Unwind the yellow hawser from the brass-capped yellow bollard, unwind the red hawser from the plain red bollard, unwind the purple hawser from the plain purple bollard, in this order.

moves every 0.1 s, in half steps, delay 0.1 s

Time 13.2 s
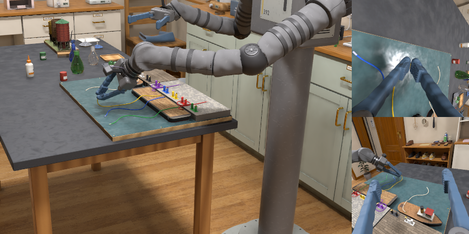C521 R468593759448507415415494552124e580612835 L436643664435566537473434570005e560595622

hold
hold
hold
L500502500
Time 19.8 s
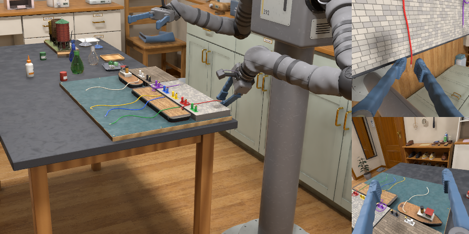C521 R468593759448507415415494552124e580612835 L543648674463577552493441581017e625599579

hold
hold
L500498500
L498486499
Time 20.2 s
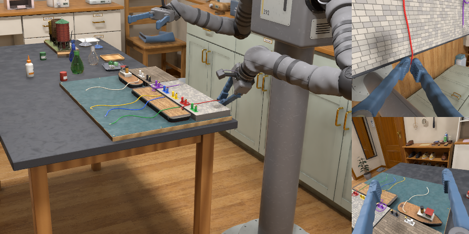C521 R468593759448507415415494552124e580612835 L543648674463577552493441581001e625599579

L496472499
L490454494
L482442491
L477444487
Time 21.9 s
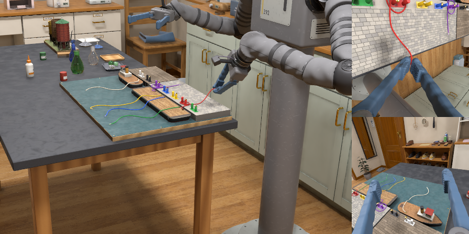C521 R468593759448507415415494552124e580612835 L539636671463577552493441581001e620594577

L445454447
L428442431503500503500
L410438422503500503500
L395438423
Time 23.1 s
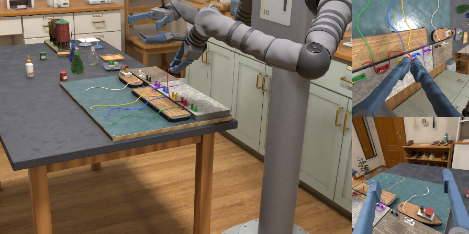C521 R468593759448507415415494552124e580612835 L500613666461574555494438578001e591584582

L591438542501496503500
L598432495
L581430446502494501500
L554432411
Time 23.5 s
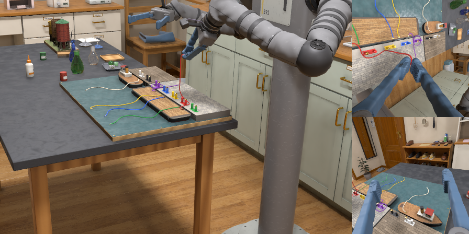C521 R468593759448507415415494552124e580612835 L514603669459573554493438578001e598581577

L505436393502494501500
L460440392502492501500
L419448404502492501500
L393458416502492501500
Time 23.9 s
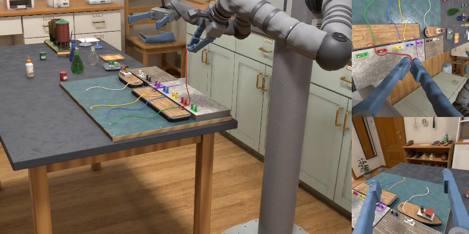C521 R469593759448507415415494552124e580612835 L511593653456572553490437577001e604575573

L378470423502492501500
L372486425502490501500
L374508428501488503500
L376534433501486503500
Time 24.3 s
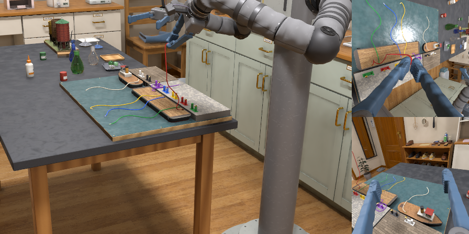C521 R468593759448508415415494552124e580612835 L492590641454572552487436576001e594572576

L383558438500486504500
L389580442500486504500
L396594447502486505500
L404604450502486505500
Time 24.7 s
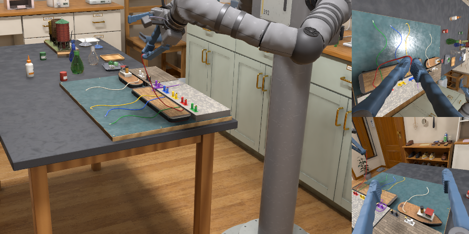C521 R468593759448508415415494552124e580612835 L474600632450570550483435574001e586575581

L412614455500484504500
L423624460500484504500
L434632466500484504500
L447638471501484503500
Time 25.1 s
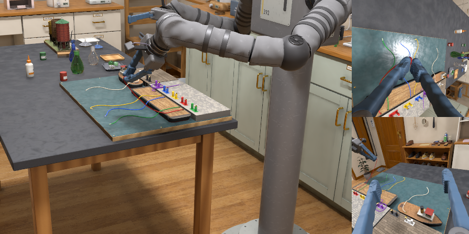C521 R468593759448508415415494552124e580612835 L461617626445569548479433572001e580583588

L461636479501486503500
L475628486499488502500
L488612493499490502500
L493590495499490502516
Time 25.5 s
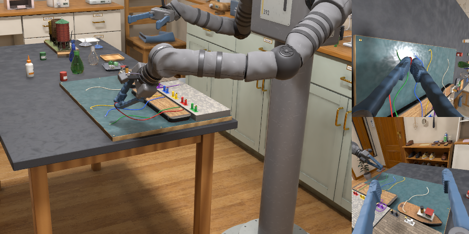C521 R468593759448507415415494552124e580612835 L456638623442568545475433570001e577591595

L497560497
L499532497
hold
hold
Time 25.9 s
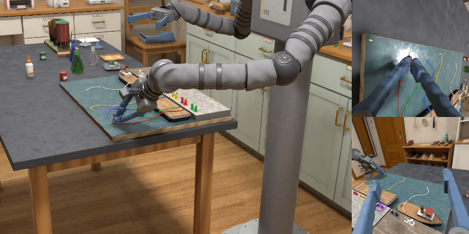C521 R468593759448507415415494552124e580612835 L455645623440568543473433569011e578595597

hold
hold
hold
hold
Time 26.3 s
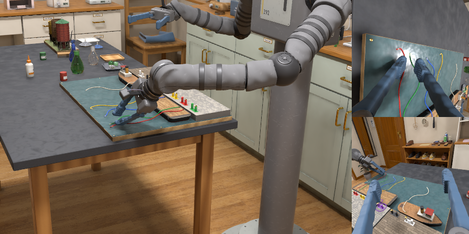C521 R468593759448507415415494552124e580612835 L455645623440568543473433569017e578595597

hold
L505480510
L510456523
L522430549498502499500
L532418572497504501500
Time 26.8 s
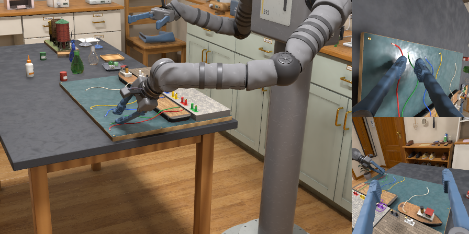C521 R468593759448507415415494552124e580612835 L456642625440568542473433569017e579594595

L545424601496508500500
L553438617493510502500
L559454630493512502500
L562468633491514501500
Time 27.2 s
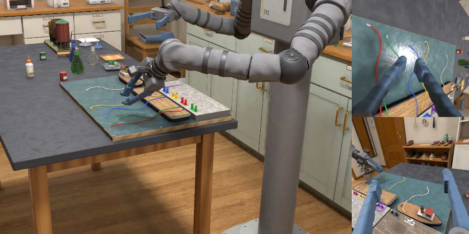C521 R468593759448507415415494552124e580612835 L463630640441569542476435572017e583591591

L563478638491514501500
L563486638491514501500
L562494640493514502500
L562500640493512502500
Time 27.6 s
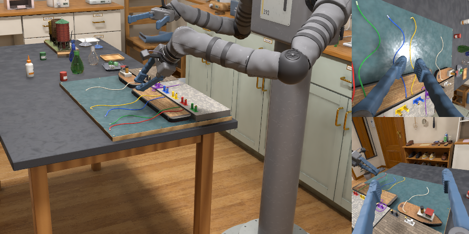C521 R468593759448507415415494552124e580612835 L473627661443570543482439577017e582592592

L564508640493512502500
L563510638491512501500
L564516640491514501500
L561520637491512501500
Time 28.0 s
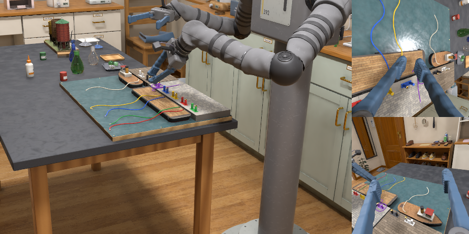C521 R468593759448507415415494552124e580612835 L483628682445572543487442580017e577595597

L559530630494510500500
L555538620
L547542602
L536540580
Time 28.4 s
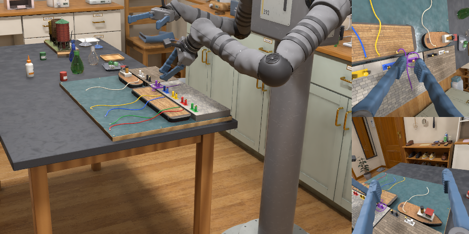C521 R468593759448507415415494552124e580612835 L493632702447573543491445583017e573600607

L523530552
hold
hold
hold
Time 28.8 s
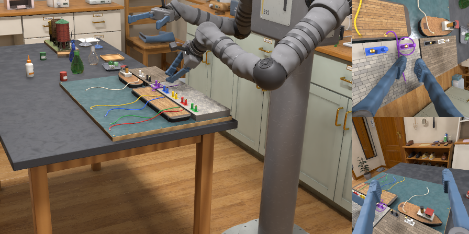C521 R468593759448507415415494552124e580612835 L496637710447573543491445583017e572603611

hold
L499506513503506493500
L499512525506512483500
L499516525507518477500
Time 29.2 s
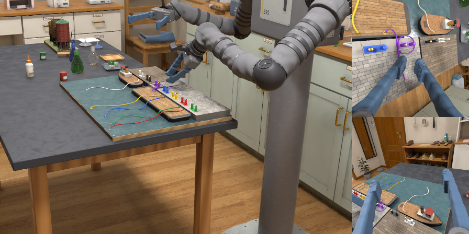C521 R468593759448507415415494552124e580612835 L496638712450574545492444583017e571603611

L500518517507518475500
L500518506
L501518503
L503514503501504496500
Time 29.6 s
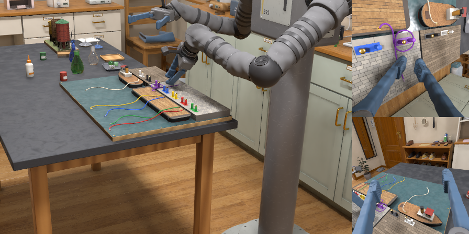C521 R468593759448507415415494552124e580612835 L496641714462577551492443581017e569601613

L510510506
L525504514
L544504524
L561504530
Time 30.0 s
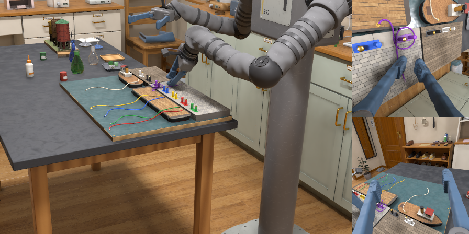C521 R468593759448507415415494552124e580612835 L499641716463577551492443581017e569602613

L566502534
L559502531
L544502524
L527496515
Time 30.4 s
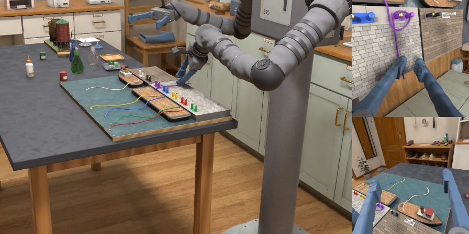C521 R468593759448507415415494552124e580612835 L508641720463577551492442581017e571605614

L522492504
L550492492
L581496480
L579500479
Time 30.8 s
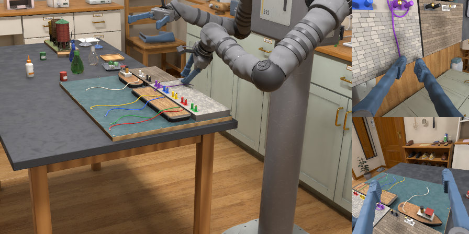C521 R468593759448507415415494552124e580612835 L515640720463578551492443581017e573605611

hold
L519500495
hold
hold
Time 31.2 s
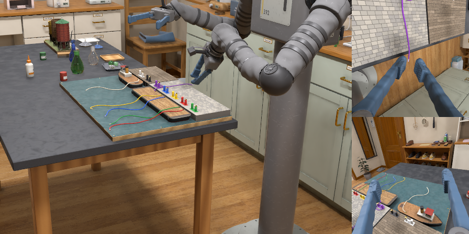C521 R468593759448507415415494552124e580612835 L521641718463577551492442581017e577606608

hold
L494518510
L488536519
L486546525
L489542522
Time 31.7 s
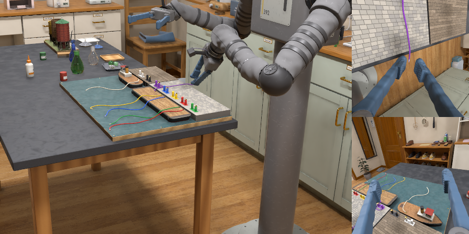C521 R468593759448507415415494552124e580612835 L520644719463578551492443581017e577608611

L494528515
hold
hold
L500502500500498500483
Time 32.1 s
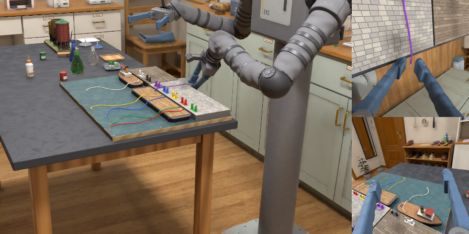C521 R468593759448507415415494552124e580612835 L519648722463578551492443581017e577610613

hold
L500500500
hold
hold
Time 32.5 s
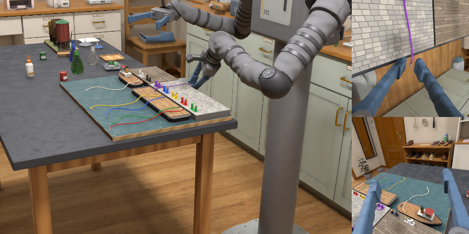C521 R468593759448507415415494552124e580612835 L519648722463578551492443581016e577610613

hold
L500498500
L498486499
L496472499
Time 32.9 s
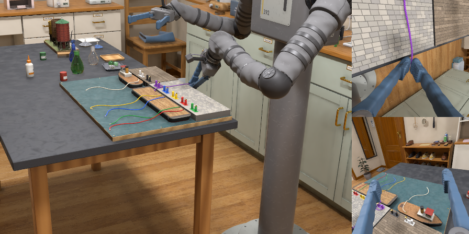C521 R468593759448507415415494552124e580612835 L519648722463578551492443581001e577610613

L489452496
L482442491
L475442486
L477452487
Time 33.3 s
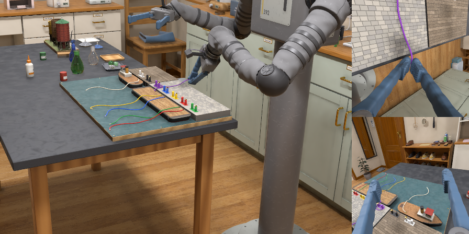C521 R468593759448507415415494552124e580612835 L517641721463578551492443581001e574606612

L482468491e484474492
hold
hold
hold
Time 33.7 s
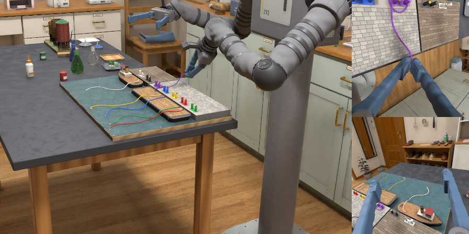C521 R468593759448507415415494552124e580612835 L515636719463578551492443581001e571603611

hold
L484486485502500501500
L467472470504500501500
L440452445507500505500
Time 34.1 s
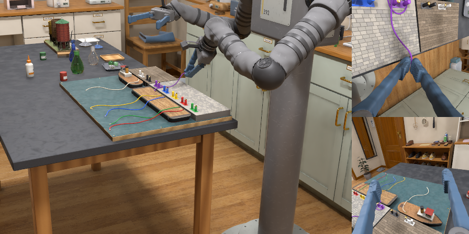C521 R468593759448507415415494552124e580612835 L513635718463577551492442581001e571602610

L419440428509502505500
L398436420510500508500
L385438421508500507500
L374446432509500505500
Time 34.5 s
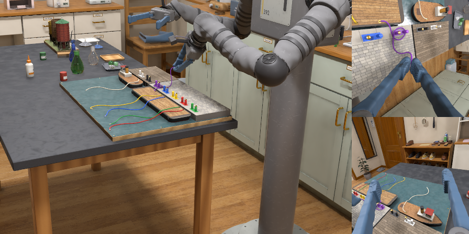C521 R468593759448507415415494552124e580612835 L499626707461574555494438578001e572597605

L369450451507500505500
L376454499505500504500
L395452550505498504500
L439446592
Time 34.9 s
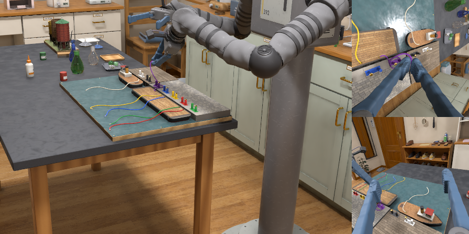C521 R468593759448508415415494552124e580612835 L479618704460571558495435576001e564591610

L487444611
L545440599501498503500
L585438569
L597432510501496503500
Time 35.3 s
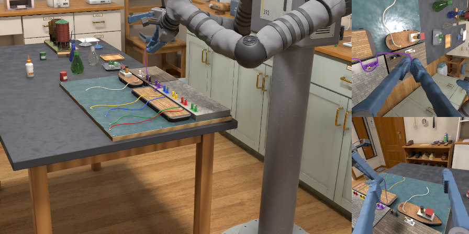C521 R468593759448507415415494552124e580612835 L482609719458570558495435576001e557587618

L586428454499494502500
L550428410500492500500
L508430390500492500500
L457438394503492499500
